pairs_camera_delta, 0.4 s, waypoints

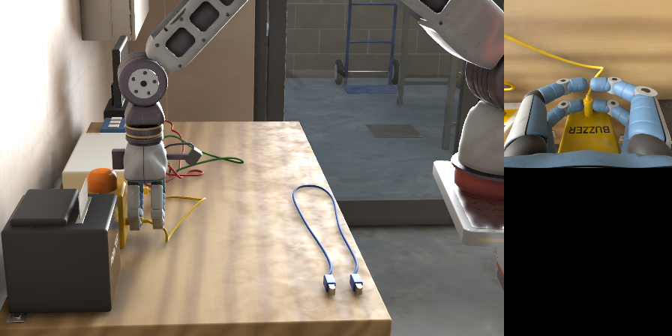R -173 97 1281, -1 95 33, 6 33 -94, 3, tips 18 -8 129, 18 11 127, -18 14 129, -18 -13 129. Base. Camera 536, 1 -95 -32

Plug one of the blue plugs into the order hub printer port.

position x=-1 y=+0 z=+0 grip=+29 thumb thumb_x=+0 thumb_y=-16 thumb_z=+2 index index_x=+0 index_y=+14 index_z=+4 middle middle_x=+0 middle_y=+11 middle_z=+2 ring ring_x=+0 ring_y=-10 ring_z=+1 | base forward=+0 left=+0 turn_left=+0.0
